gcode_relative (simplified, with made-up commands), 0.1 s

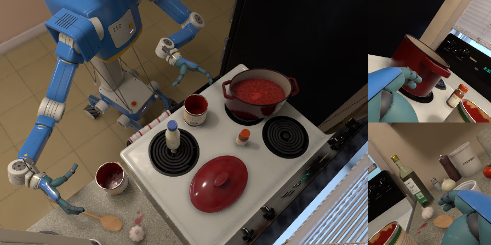R 482 -666 91, 62 76 -21, 78 -63 0, 96, tips 15 -34 109, 21 127 109, 4 127 111. L 573 -76 90, 64 -74 -22, -76 -65 -1, 96, tips 15 33 108, 21 -127 109, 4 -128 111. Base. Camera 882 -647 1048, -23 38 -90, 83 56 2

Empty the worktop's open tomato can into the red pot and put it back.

T2 G91 G1 X0.0 Y0.0 Z0.0 A0.0 B0.0 C0.0 S95.5
